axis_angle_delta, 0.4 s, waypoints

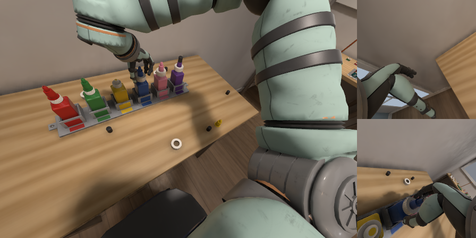R 557 -170 117, 0 0 -100, 44 -90 0, 48, tips 12 9 105, 18 69 105, 3 69 105. L 441 389 284, 0 0 -100, -95 -30 0, 81, tips 13 10 103, 18 -89 104, 3 -90 105. Base. Camera 216 -45 406, 38 -41 -83, -53 -83 17

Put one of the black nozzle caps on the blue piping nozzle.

right position: -0.7 1.3 5.0; gripper: 3.6; thumb: 0.1 0.7 0.0; index: 0.0 -0.5 0.0; middle: 0.0 -0.5 0.0
left position: 0.0 -0.1 0.0; rotation: -0.45 0.03 -0.89 0.3
base: 0.0 0.0 0.0
